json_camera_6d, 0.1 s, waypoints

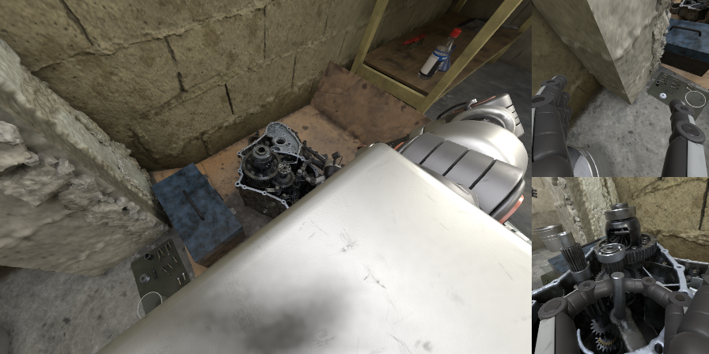R 145 -29 767, -98 -6 16, 14 -81 58, 9, tips 0 -16 129, 23 104 128, 0 10 131, -23 102 130. L -717 293 311, 7 -36 93, 92 39 8, 126, tips 0 76 145, 23 -74 147, 0 -74 147, -23 -74 147. Base. Camera 922, 0 -53 -85
{"right": {"position": [0.145, -0.029, 0.767], "rotation": [-0.098, -0.590, -0.801, 0.143, -0.805, 0.576], "gripper": 0.009, "thumb": [0.000, -0.016, 0.129], "index": [0.023, 0.104, 0.128], "middle": [0.000, 0.010, 0.131], "ring": [-0.023, 0.102, 0.130]}, "left": {"position": [-0.717, 0.293, 0.311], "rotation": [0.394, -0.846, -0.359, 0.916, 0.392, 0.082], "gripper": 0.126, "thumb": [0.000, 0.076, 0.145], "index": [0.023, -0.074, 0.147], "middle": [0.000, -0.074, 0.147], "ring": [-0.023, -0.074, 0.147]}, "base": [0.000, 0.000, 0.000]}

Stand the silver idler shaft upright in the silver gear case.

{"right": {"position": [0.153, -0.022, 0.767], "rotation": [-0.002, -0.513, -0.858, 0.141, -0.850, 0.508], "gripper": 0.000, "thumb": [0.000, 0.001, 0.116], "index": [0.023, 0.104, 0.128], "middle": [0.000, -0.017, 0.108], "ring": [-0.023, 0.102, 0.130]}, "left": {"position": [-0.717, 0.293, 0.311], "rotation": [0.394, -0.846, -0.359, 0.916, 0.392, 0.082], "gripper": 0.126, "thumb": [0.000, 0.076, 0.145], "index": [0.023, -0.074, 0.147], "middle": [0.000, -0.074, 0.147], "ring": [-0.023, -0.074, 0.147]}, "base": [0.001, 0.000, 0.000]}
